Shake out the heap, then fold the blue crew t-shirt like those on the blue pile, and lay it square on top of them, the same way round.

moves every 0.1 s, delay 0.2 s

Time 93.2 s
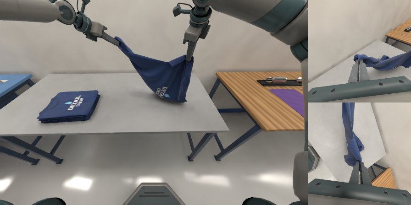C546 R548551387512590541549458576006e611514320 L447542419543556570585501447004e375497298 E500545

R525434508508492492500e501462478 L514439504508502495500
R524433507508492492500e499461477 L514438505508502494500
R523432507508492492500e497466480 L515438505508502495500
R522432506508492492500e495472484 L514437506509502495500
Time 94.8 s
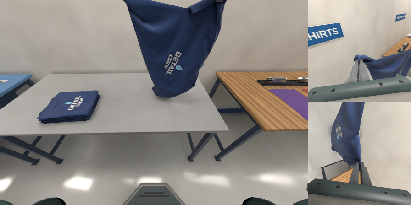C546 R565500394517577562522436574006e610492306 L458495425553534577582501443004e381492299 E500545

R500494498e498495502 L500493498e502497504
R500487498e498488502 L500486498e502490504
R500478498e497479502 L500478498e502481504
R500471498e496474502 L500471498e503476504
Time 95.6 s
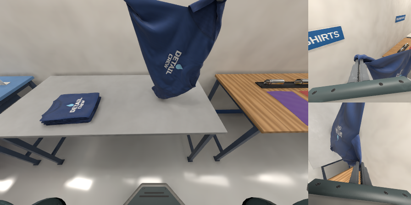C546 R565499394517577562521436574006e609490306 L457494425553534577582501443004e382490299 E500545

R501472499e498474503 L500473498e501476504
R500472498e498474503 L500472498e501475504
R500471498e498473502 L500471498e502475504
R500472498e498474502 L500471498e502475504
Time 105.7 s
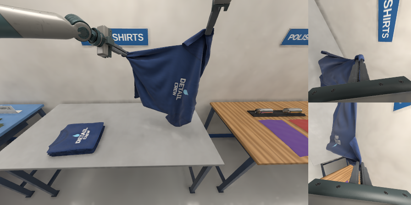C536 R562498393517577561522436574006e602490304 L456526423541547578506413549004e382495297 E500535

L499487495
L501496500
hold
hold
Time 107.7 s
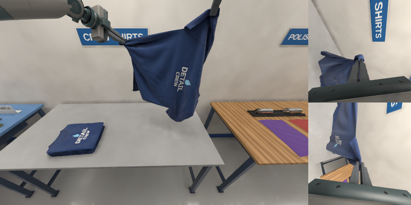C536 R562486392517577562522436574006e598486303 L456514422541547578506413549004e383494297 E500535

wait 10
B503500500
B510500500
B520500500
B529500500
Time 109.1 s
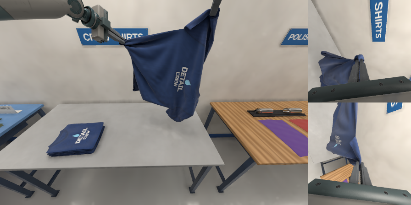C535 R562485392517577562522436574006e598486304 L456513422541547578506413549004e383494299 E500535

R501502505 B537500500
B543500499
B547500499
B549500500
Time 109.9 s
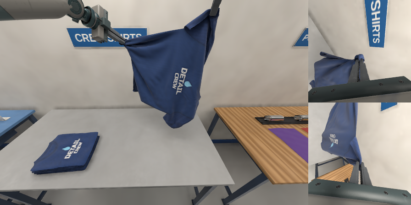C536 R562485392517577562522436574006e598486306 L456513422541547578506413549004e383494300 E500535

B539500500
B531500500
B523500500
B514500500
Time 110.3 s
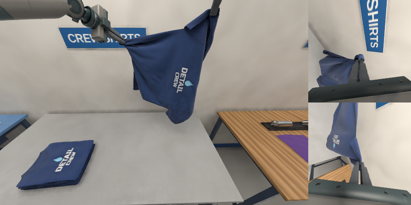C536 R562486392517577561522436574006e598486301 L456514422541547578506413549004e383493295 E500535

hold
hold
hold
hold
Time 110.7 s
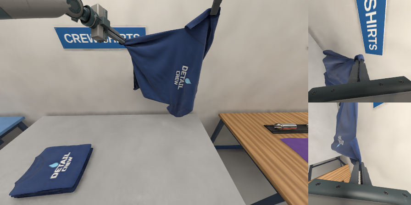C536 R562486391517577561522436574006e598486302 L456513421541547578506413549004e383493295 E500535

hold
hold
hold
hold
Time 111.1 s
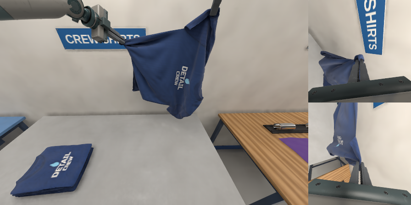C536 R562486392517577561522436574006e598486303 L456514422541547578506413549004e383494298 E500535

hold
R500499497 L501498497
R500502499 L501501498
R500508500e497509503 L501508500e502510505
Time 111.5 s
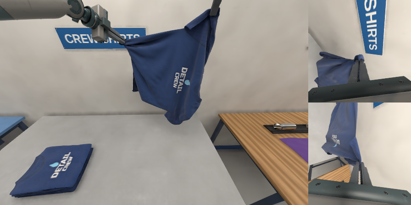C536 R562486392517577562522436574006e598486303 L456513422541547578506413549004e383494297 E500535

R501516500e497517503 L500516500e502519504
R501525498e498526502 L500525499e501527504
R501531498e501532503 L500531498e501531503
R501532497e501532503 L500532497e501531503
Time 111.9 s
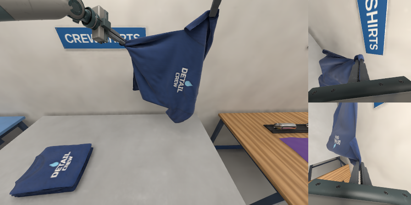C536 R562486392517577561522436574006e598487303 L456514422541547578506413549004e383495297 E500535

R501531498e500532503 L500531497e501531503
R501529498e498530503 L500528498e502531504
R500527498e497530503 L500527499e502531504
R500527498e497529502 L500527499e502531504
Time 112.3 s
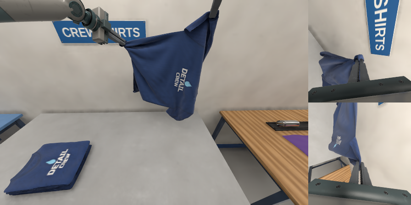C536 R562488392518577562522436574006e599488303 L456515422541547578506413549004e383495297 E500535

R500525498e496528502 L500526499e502530504
R501521498e493526501 L500520498e503529504
R501512498 L501512498
hold
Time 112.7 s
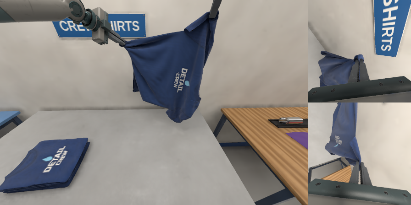C536 R562487392518577561522436574006e599488303 L456515422541547578506413549004e383495297 E500535

hold
hold
hold
hold
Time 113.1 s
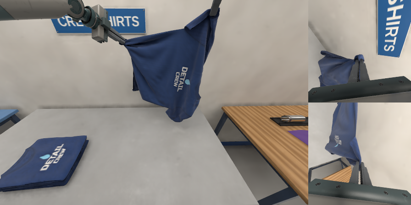C536 R562486392517577562522436574006e598486303 L456514422541547578506413549004e383494297 E500535

hold
R500499507501498500500 L498499500500499500500
R500499517502496500500 L497499501500498500500
R500499530503493500500 L495499503501497499500
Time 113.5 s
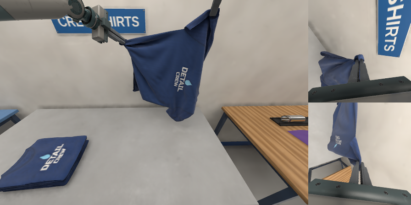C536 R562486392517577562522436574006e598486303 L456514422541547578506413549004e383494297 E500535

R500500541504491500500 L494499506501496499500
R500501547504489500500 L493499507502495499500
R499500550505489500500 L493500508501495500500
R499499550505488500500 L493499507502495500500
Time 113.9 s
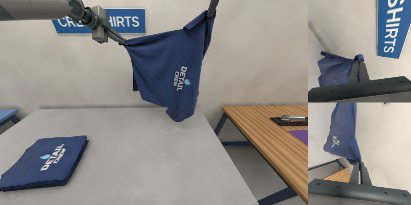C536 R561486403512575565516434574006e594489308 L455514424539546580504413548004e384493298 E500535

R499498548505489500500 L493499506501495499500e504503506
R500499541505490500500 L494499505501496499500e502506507
R500499531504493500500 L495499504501497499500e500509508
R500499518 L496500502501498500500e500507506
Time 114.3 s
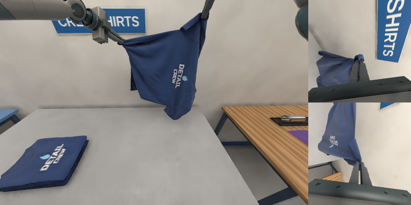C536 R561486419504573568507432573006e585491313 L452514427535545582501412547004e385492298 E500535

R501499508502498500500
hold
hold
hold
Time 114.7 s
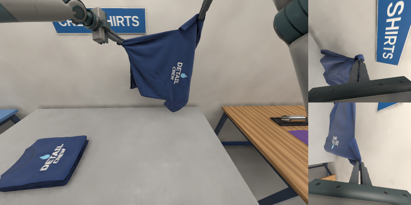C536 R561486425500571570504430571006e581492314 L451514428534544583500412547004e385493298 E500535

hold
R500499498
L501499499
L501499500
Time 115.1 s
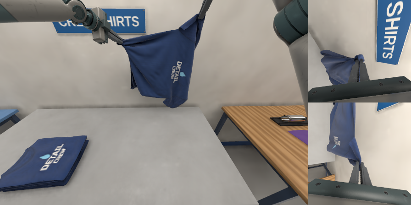C536 R561486426500571570504430571006e581492315 L451514428534544583500412547004e385493298 E500535

L502500500
R501499497 L502500500
hold
hold
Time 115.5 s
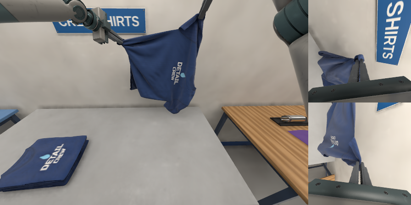C536 R561486426500571570504430571006e581492315 L451514428534544583500412547004e385494299 E500535

hold
hold
hold
hold
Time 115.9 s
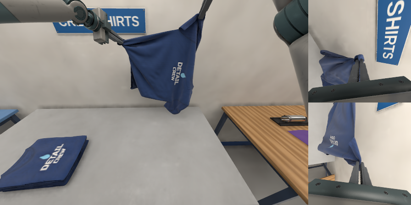C536 R561486426500571570504430571006e581492314 L452514428534544583500412547004e385494299 E500535

hold
hold
hold
hold
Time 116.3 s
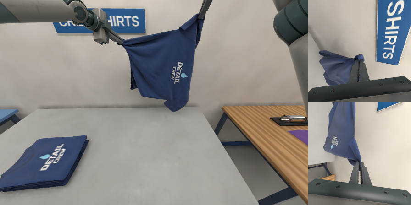C536 R561486426500571570504430571006e581492315 L452514428534544583500412547004e385494299 E500535

hold
hold
hold
hold
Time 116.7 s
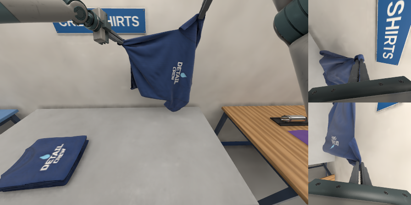C536 R561486426500571570504430571006e581492315 L452514428534544583500412547004e385494299 E500535

hold
hold
hold
hold
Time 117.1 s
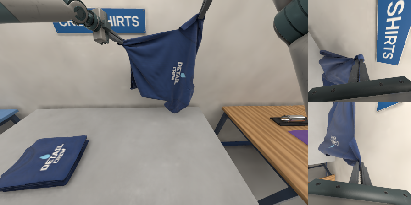C536 R561486426500571570504430571006e581492315 L452514428534544583500412547004e385494299 E500535

hold
hold
hold
hold
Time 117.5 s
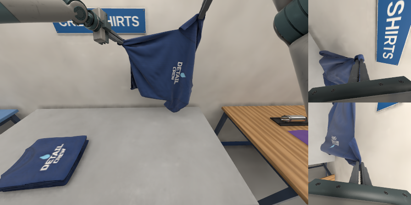C536 R561486426500571570504430571006e581492315 L452514428534544583500412547004e385494299 E500535

hold
hold
hold
hold
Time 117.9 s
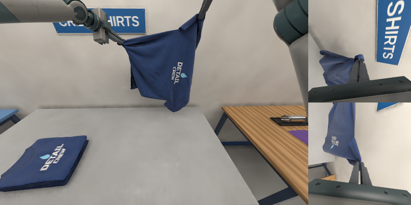C536 R561486426500571570504430571006e581492315 L452514428534544583500412547004e385494299 E500535

hold
hold
hold
hold
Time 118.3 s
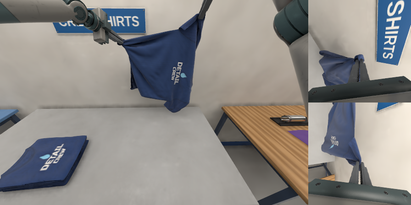C536 R561486426500571570504430571006e581492315 L452514428534544583500412547004e385494299 E500535

hold
hold
hold
hold
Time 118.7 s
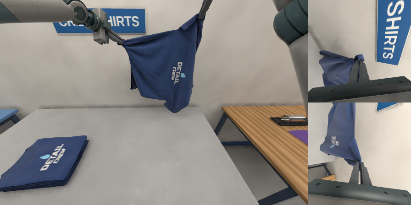C536 R561486426500571570504430571006e581492315 L452514428534544583500412547004e385494299 E500535

hold
hold
hold
hold
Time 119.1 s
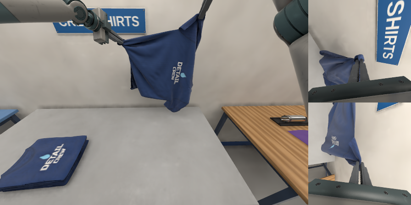C536 R561486426500571570504430571006e581492315 L452514428534544583500412547004e385494299 E500535

hold
hold
hold
hold
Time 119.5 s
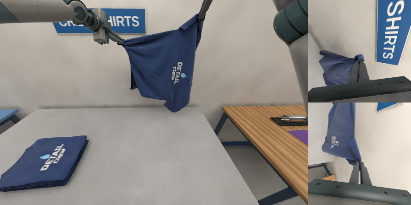C536 R561486426500571570504430571006e581492315 L452514428534544583500412547004e385494299 E500535

hold
hold
hold
hold
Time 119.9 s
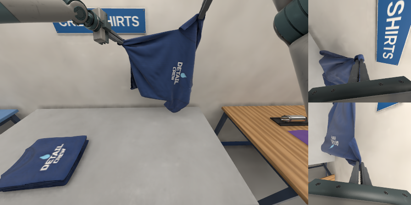C536 R561486426500571570504430571006e581492315 L452514428534544583500412547004e385494299 E500535

hold
hold
hold
hold
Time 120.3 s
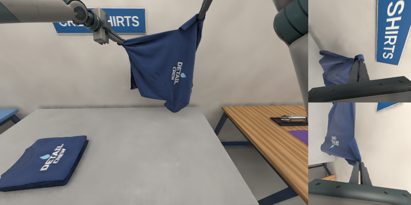C536 R561486426500571570504430571006e581492315 L452514428534544583500412547004e385494299 E500535

R500509496 L500508496
R500520494 L499519493499500501500
R500535491499500500500e537519504 L498534487498500503500
R500545486497500500500e542523502 L499544481497501504500
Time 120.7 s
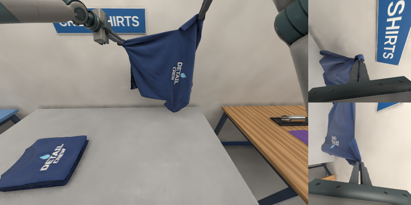C536 R561488425500571571504430571006e585493315 L451517428533544583500412547004e385494298 E500535

R498551480496499500500e542524500 L498548474496501505500
R497551473495499500500e540524498 L496549469495502505500e482511494
R495548465494499500500 L495546463494502505500e477517494
R495543459494499500500 L495543459494502505500e476516492
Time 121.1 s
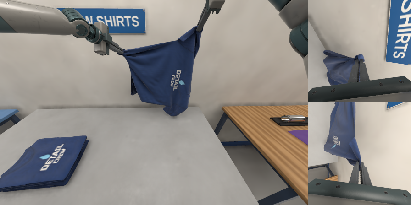C536 R560503420501573568503432573006e599500314 L450531421532549581505413550004e380494295 E500535

R495540455494500500500 L495540456494502505500
R495538453494500501500 L496538454495502505500
R496537452493500501500 L496537453495501505500
R496537451493499501500 L497537453494501505500
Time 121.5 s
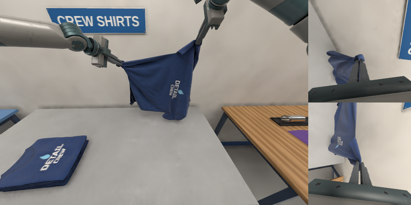C536 R559517408501577564503436577006e611506311 L449545409531555578511417554004e373498291 E500535

R496538452493499500500 L496539454493501505500
R496539453493500500500e521513492 L497540455493502505500
R496540454492500500500e519512492 L497540455492502505500
R497540455492500500500 L497540455492502505500
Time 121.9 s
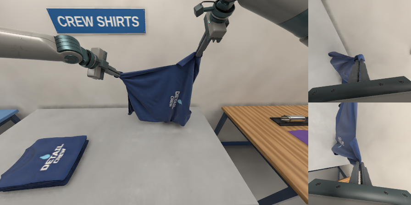C536 R557529393500581559503441580006e620511308 L447557394529561574516421559004e367500286 E500535

R497540454492500500500 L497540455492502505500
R497540454493500500500 L497541455492502505500
R497540454493500500500 L498540455492501505500e490510497
R498540455492499500500 L497540455491501505500e492510499
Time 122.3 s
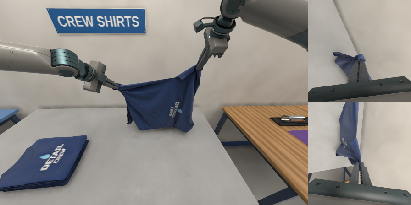C536 R556542379500585553504447585006e626515305 L447570380527568568522427565004e364502283 E500535

R498540455492499500500 L498540455491501505500e494509500
R498539456492500500500 L498539456492502505500e496507501
R499533462494500500500 L499533462493502504500
R499525470495500500500 L499525470495501503500
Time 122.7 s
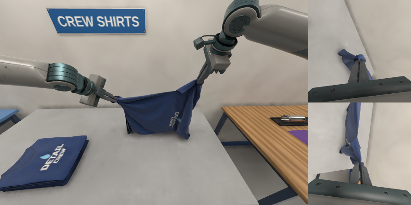C536 R555555365500588547503453588006e631519303 L446583367524575561526434571004e361505282 E500535

R500515481 L499515482
L500508490498500501500
hold
hold
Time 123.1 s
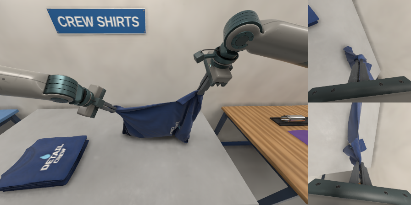C535 R555562358500590543503457590006e633522303 L445590359523578558528438573004e360506283 E500535

hold
hold
R500499498499500500500 L500498499
hold
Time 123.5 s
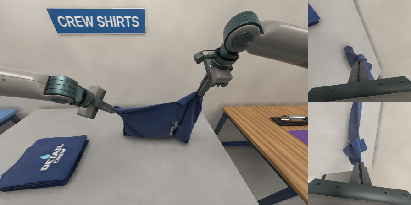C536 R555563358500590543503457590006e633522303 L445591359523579557528438573004e360506283 E500535

hold
hold
hold
hold
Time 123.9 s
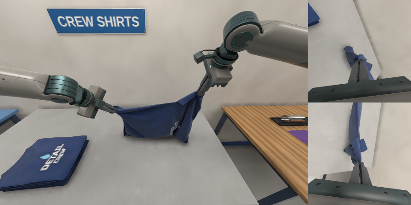C536 R555563358500591542503458591006e633522303 L445590359523579557528438573004e360506283 E500535

hold
hold
hold
hold
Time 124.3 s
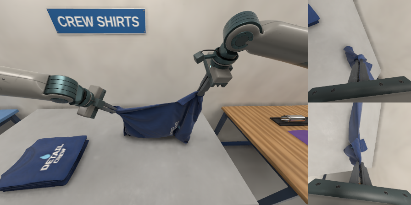C536 R555563358500591542503458591006e633522303 L445590359523579557528438573004e360506283 E500535

hold
hold
hold
hold
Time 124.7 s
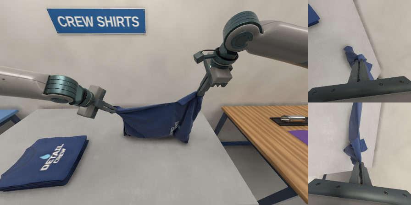C536 R555563358500591542503458591006e633522303 L445590359523579557528438573004e360506283 E500535

hold
hold
hold
hold
hold
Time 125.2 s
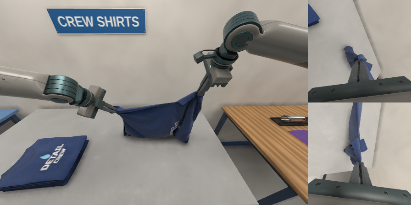C536 R555563358500591542503458591006e633522303 L445590359523579557528438573004e360506283 E500535

hold
hold
hold
hold
hold
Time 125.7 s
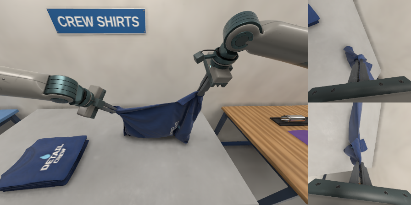C536 R555563358500591542503458591006e633522303 L445590359523579557528438573004e360506283 E500535

hold
hold
hold
R500499500 L500499499
R500499501 L500499501 B498500500
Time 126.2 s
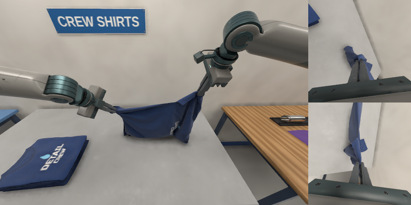C536 R555563358500591542503458591006e633522303 L445590359523579557528438573004e360506283 E500535

R500499502 L500499502 B497500500
R500498503 L500499503 B495500500
R500498505 L500499505 B494500500
R500499507 L500499507 B493500500
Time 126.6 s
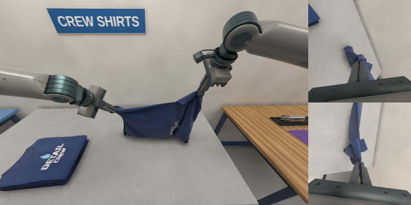C536 R555563359500591542503458591006e633522303 L445590360523579557528438573004e360506283 E500535

R500499509 L500499509 B492500500
R501499511 L500499511 B491500500
R501499512 L500500512 B489500500
R501499512e497500503 L500499513 B488500500
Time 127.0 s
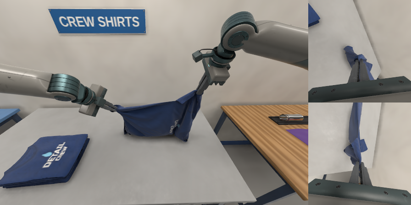C536 R555563362500591542503458591006e632522304 L445591363523579557529438573004e362506284 E500535

R500499514 L500499514 B487500500
R500498515501500500500 L500498515 B486500500
R500498517 L500498517 B485500500
R500499518 L500499518 B485500501
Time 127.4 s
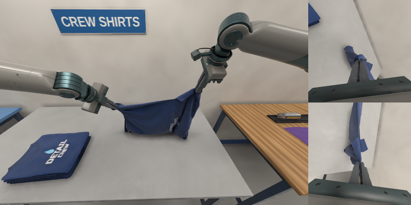C536 R555562367500591542503458591006e630522305 L445590368523579557528438573004e363505286 E500535

R500499519 L500499519 B484500501
R500499520 L500499520 B484500500
R500499520 L500499520 B483500500
R501498520 L500498520 B483500500
